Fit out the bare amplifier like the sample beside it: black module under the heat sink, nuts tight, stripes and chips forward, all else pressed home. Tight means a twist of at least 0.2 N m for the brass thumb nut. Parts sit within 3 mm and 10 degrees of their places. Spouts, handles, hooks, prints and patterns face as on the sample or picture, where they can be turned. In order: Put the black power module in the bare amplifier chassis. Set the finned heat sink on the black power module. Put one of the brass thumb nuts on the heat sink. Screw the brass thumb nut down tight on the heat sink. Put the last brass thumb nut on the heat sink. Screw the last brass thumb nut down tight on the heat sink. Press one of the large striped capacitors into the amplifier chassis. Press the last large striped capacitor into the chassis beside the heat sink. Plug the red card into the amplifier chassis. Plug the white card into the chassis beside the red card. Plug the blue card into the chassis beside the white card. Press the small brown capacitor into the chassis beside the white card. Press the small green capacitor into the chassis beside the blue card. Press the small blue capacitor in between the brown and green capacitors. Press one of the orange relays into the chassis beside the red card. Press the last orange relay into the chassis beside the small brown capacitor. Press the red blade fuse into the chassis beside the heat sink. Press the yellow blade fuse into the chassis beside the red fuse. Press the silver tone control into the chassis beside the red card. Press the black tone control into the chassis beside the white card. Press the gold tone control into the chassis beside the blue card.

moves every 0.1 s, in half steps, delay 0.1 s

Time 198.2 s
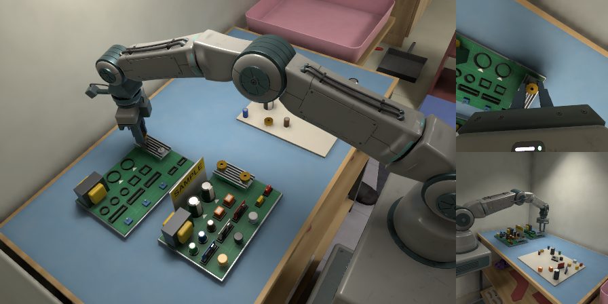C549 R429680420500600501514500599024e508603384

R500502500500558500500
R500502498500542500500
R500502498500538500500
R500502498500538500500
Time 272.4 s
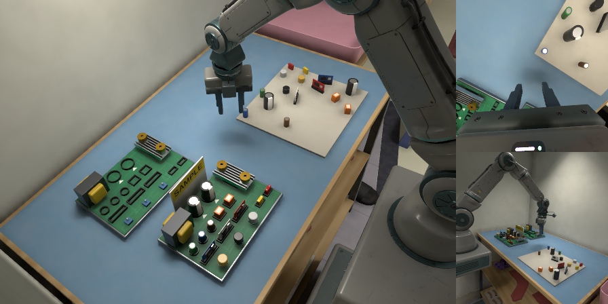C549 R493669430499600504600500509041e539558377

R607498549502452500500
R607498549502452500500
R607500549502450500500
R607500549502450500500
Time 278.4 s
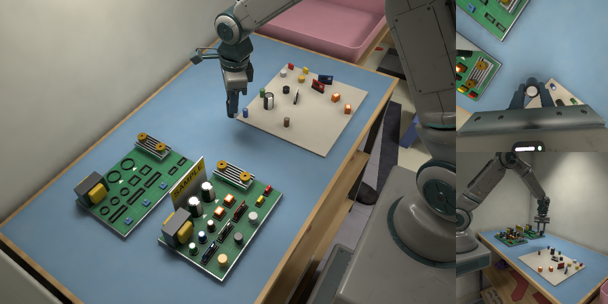C549 R488665427491600499483499599028e552556388

R393500449500488500500
R393500451500490502500
R393504451498490502500
R393504451498490502500e436548496
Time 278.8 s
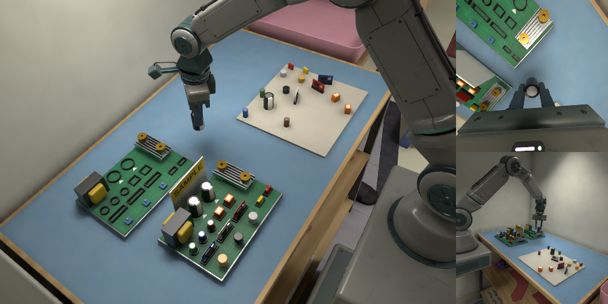C549 R466665417492600498475500597028e539562386

R393506451500490500500e431556493
R393508451500490500500
R393514451500488502500
R393516451500488502500
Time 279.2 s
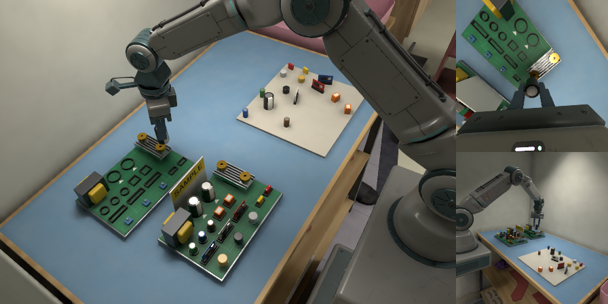C549 R444667408492600497468500595028e526574385

R395520451500490502500
R397526452500490500500
R413532461500492500500
R434536472500494502500
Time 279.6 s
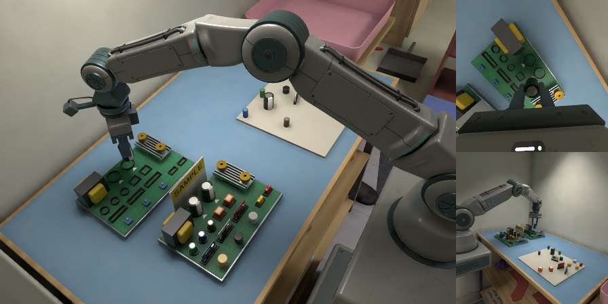C549 R422671398492600496461500592028e510592379

R461534485
R482530493500498502500
R496520499
R500512500
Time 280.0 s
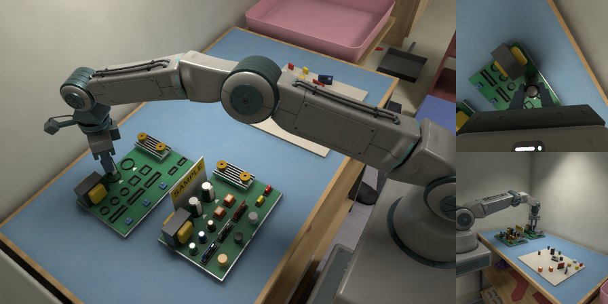C549 R413678394492600496458500591028e502607375

hold
hold
hold
R500506500
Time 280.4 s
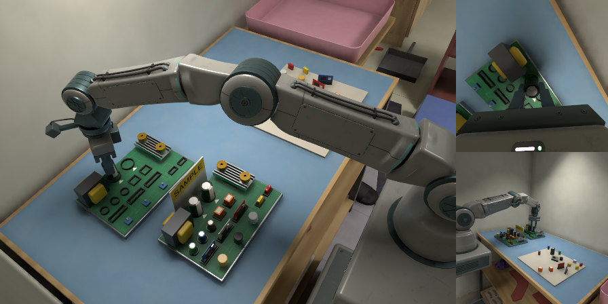C549 R413679394492600496458500591028e502607375

R500512500
R500516498
R500512500
R502510500
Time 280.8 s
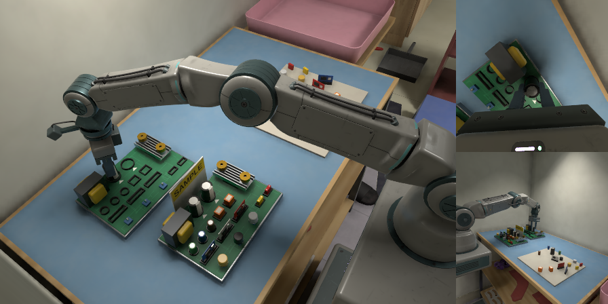C549 R412682394491600496458500591028e502608375

R500508500
hold
R500504500
hold
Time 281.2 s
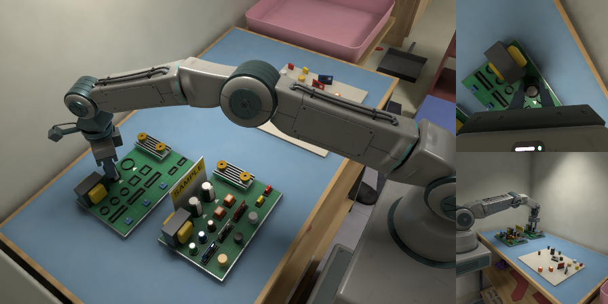C549 R413682394491600496458500591028e502609375

hold
R500514500
R500522500
R500530500
R500536500
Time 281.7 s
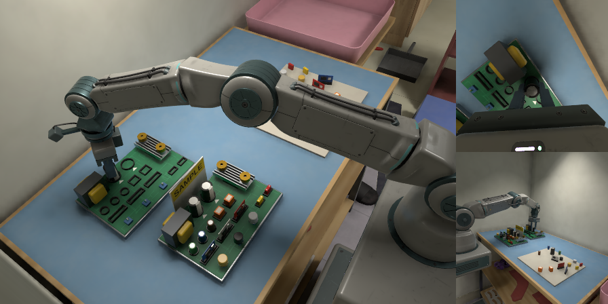C549 R413682394491600496458499591028e502609375

R500538500
hold
hold
R500520500
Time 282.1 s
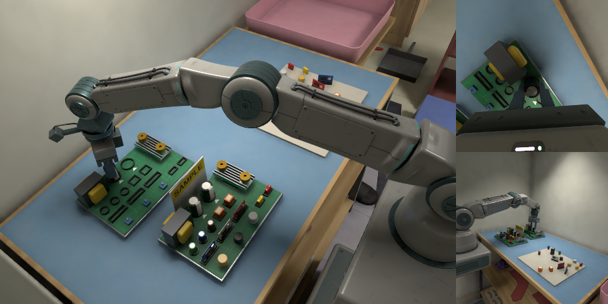C549 R413683393491599496458499591028e501609375

R500506500
R500500500
R500496500
hold
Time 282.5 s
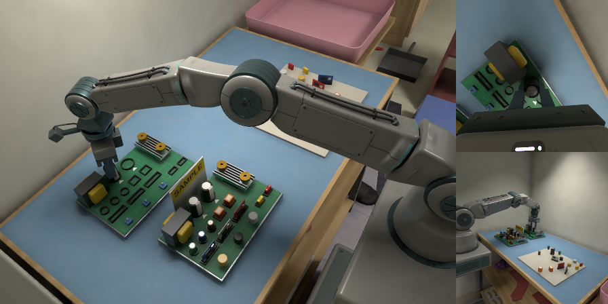C549 R413683393491600496458500591028e502608375

hold
R500500500500500500500
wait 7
R500500500500500500510
R500500500500500500508
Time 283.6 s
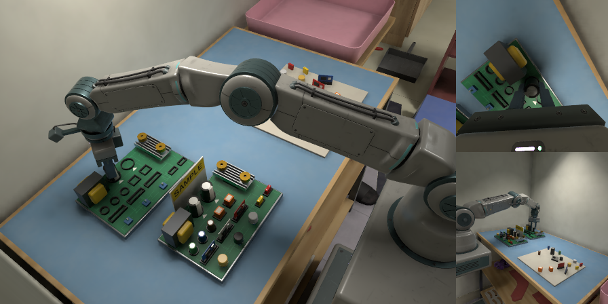C549 R413683393491600496458500591028e502608375

R500496500
R500482500500500498500
R505468503
R523458514502506498500
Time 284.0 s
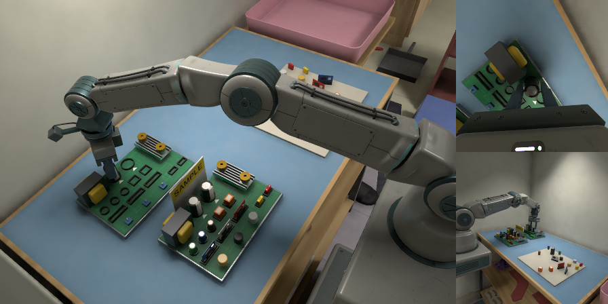C549 R413681393491600496458500591036e502608375

R546454530502512500500
R572456545502518498500
R588466555500522498500
R595476559500524498500
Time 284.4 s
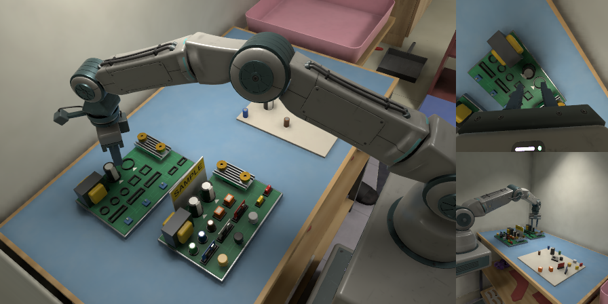C549 R421673399492600498465499593036e508594378

R597484561500524498505
R599490561501524496500
R599494561499526496500
R599496561500526498500
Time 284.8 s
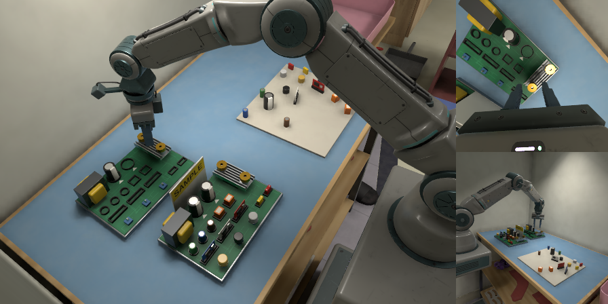C549 R441669411493600499481499598041e521578384

R599498563500526498500
R597500561501524496500
R597500561499524496500
R599502563499524496500
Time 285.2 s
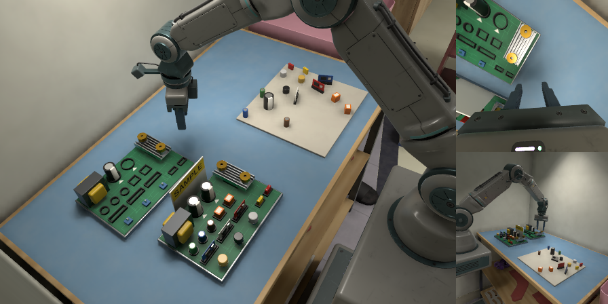C549 R461669423495600500499500600041e533568387

R599502563500526498500
R597504561500526498500
R599506561499524496500
R599508563499524496500
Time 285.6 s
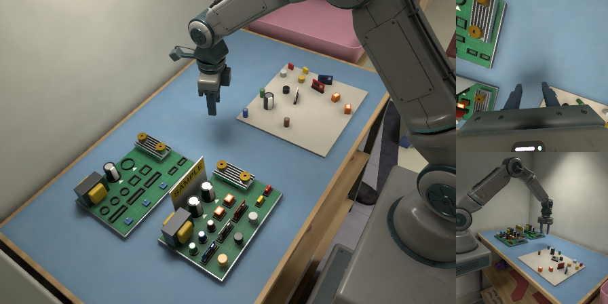C549 R481669435496600501517500598041e543563390

R599510561499526496500
R597512561500526498500
R594516558500524498500
R581520552500520498500
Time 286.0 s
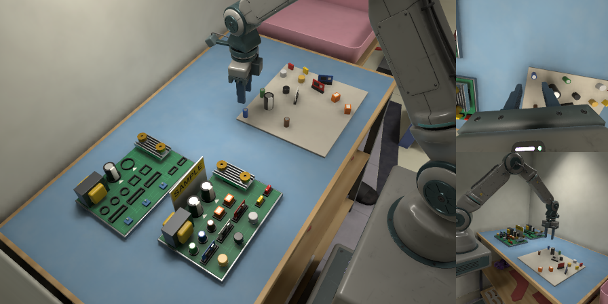C549 R502671447498600501535500594041e551561394

R564524539500516498500
R541526525500510498500
R521526514500506498500
R507518505
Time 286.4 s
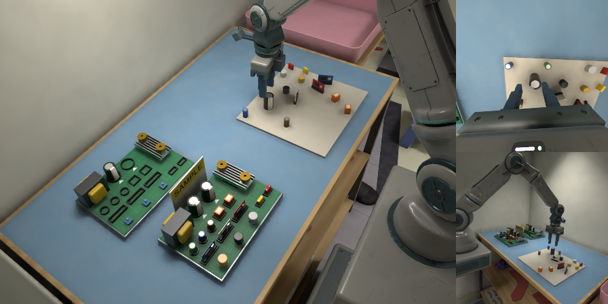C549 R515676455499600500545500589041e555562399

R502510502
hold
R500502500
hold
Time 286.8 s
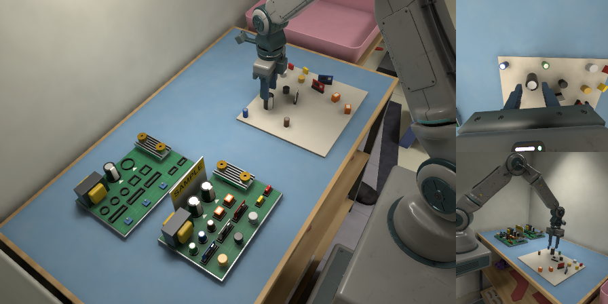C549 R516678456500600500546500589041e555564400

hold
hold
R500510500500502500500
R500520500
R500530500500502500500
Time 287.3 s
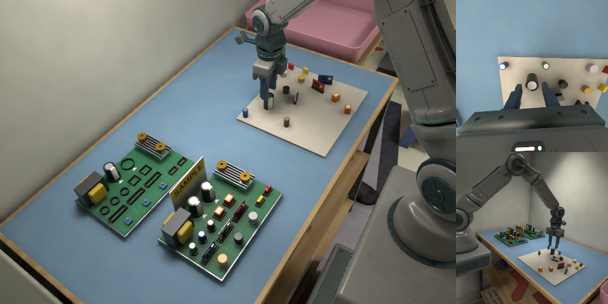C549 R516679456500600500547500588041e555564400

R500530500
R500524498
R500514500
hold
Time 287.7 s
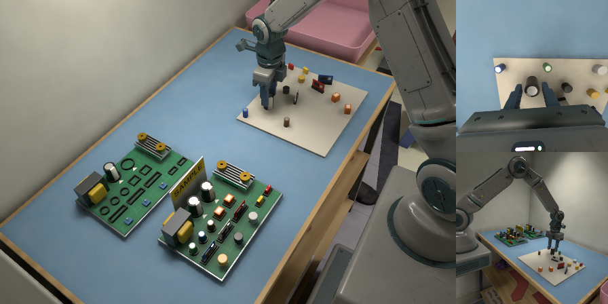C549 R516685456500600500547500588041e553567402

R500502500
R500500500500500500460
hold
hold
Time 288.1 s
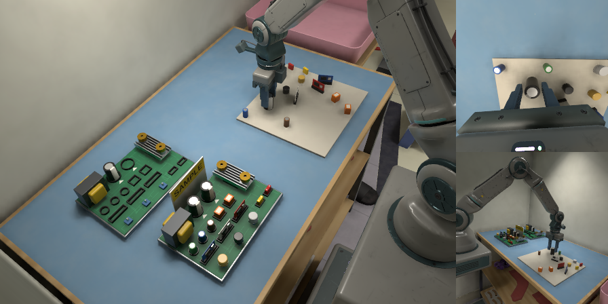C549 R516685456500600500547500588029e553567403

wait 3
R500486500
R498472498
R484456491500498500500
R464448480500494500500
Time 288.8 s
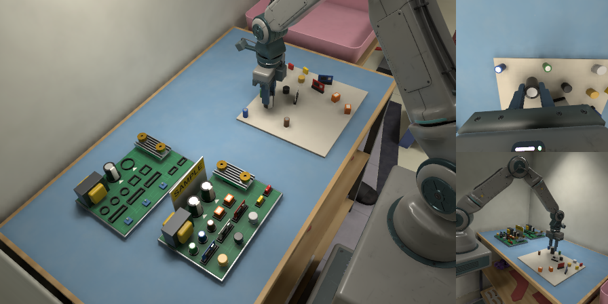C549 R516683456500600500547500588028e553566402

R438450465500488500500
R420456454500484500500
R409466448500482500500
R404472447500480500500
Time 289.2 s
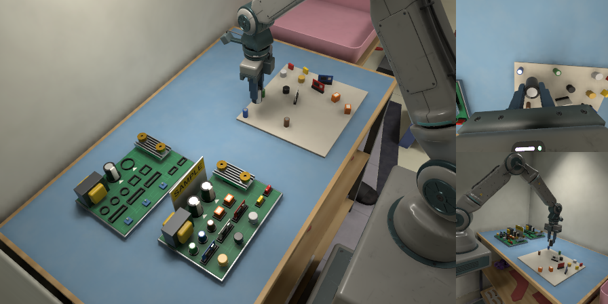C549 R505673450500600500541500591028e551562396

R404480447500480500500
R404486447500480500500
R404490445500482500500
R404492445500482500500
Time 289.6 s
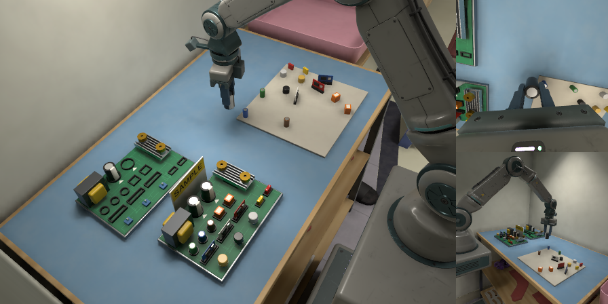C549 R486669439500600500528500596028e543564391

R404496445500480502500
R404500445500480502500
R404500445500480500500
R403498447500482500500
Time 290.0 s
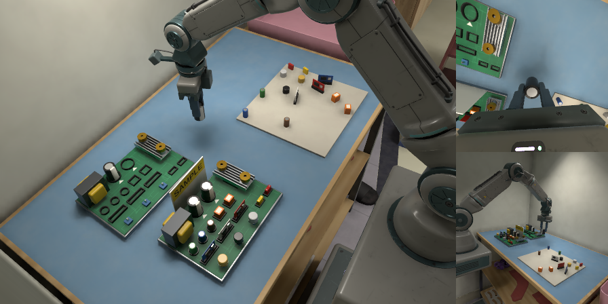C549 R466668428500600500514500599028e533569388

R403500447500482500500
R404500447500480502500
R404500445500480502500
R404500447500482502500
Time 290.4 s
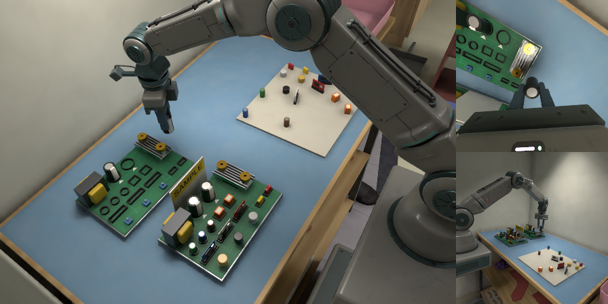C549 R446668418500600500501500600028e521578384

R404506447500482500500
R409516450500482500500
R429534460500486500500
R454546474500490502500
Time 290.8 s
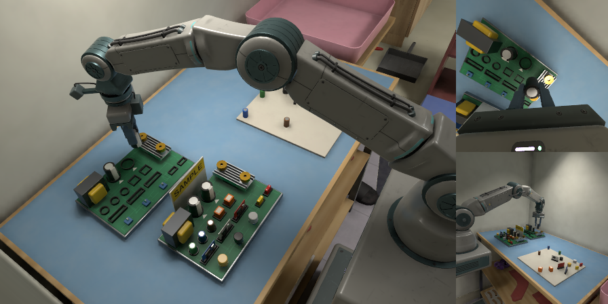C549 R426669407500600500487500599028e508595379

R478546490
R491536498
R498522500
R500510500
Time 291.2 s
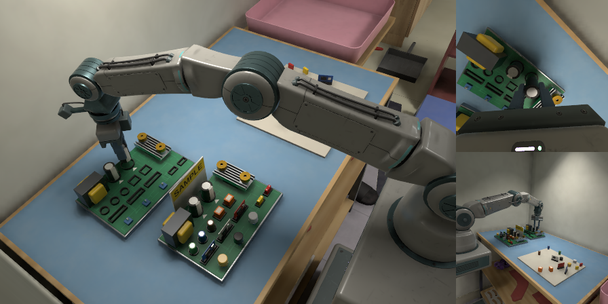C549 R420678404500600500483499599028e503606377

R500504500
hold
hold
hold
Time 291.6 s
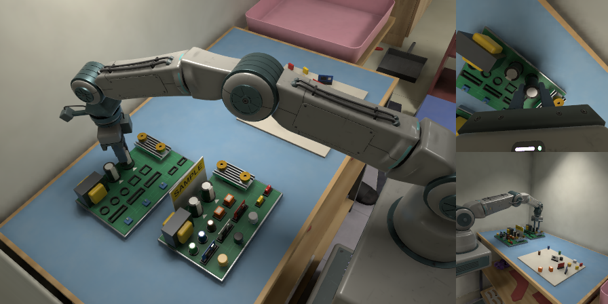C549 R420680404499600500483499599028e503606377

R500504500
R500510498
R500514498
R500512500
R500510502
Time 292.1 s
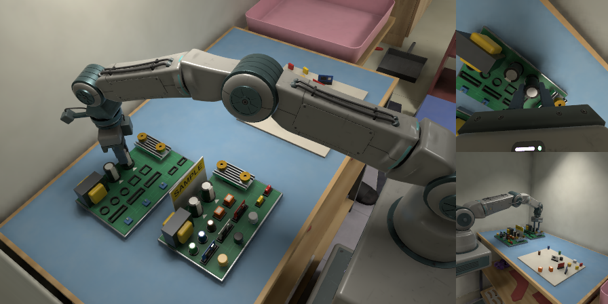C549 R420681403499600500483499599028e503607377

R500508500
R500504500
hold
hold
R500512500
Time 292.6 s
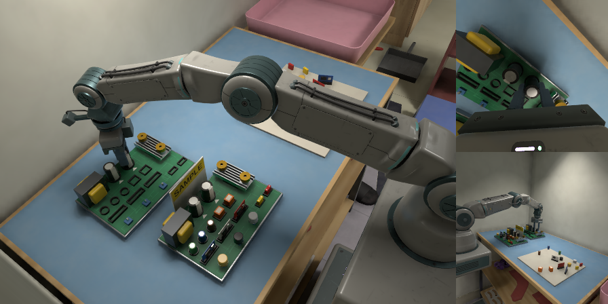C549 R420683403499600500483499599028e503608377

R500520500
R500528500
R500536500500500498500
R500538500
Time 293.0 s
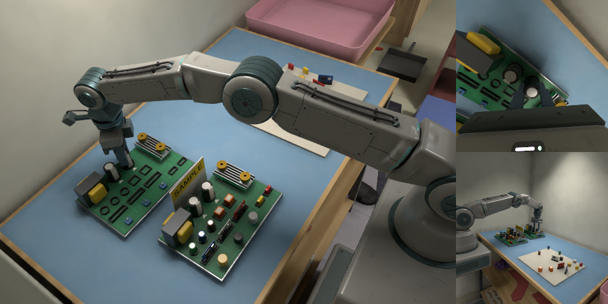C549 R420683403499600501483499599028e502608377

hold
hold
R500542500
R500546500
R500550500
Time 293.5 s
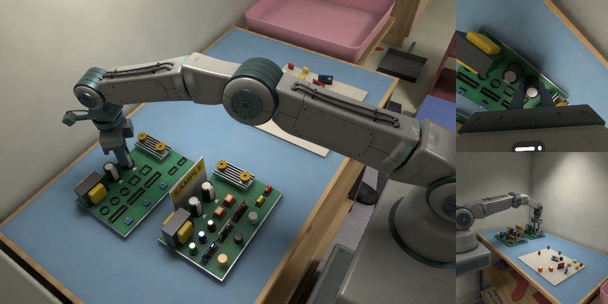C549 R420683403499600501483499599028e502609377

R500552500
R500554500
hold
hold
R500530500
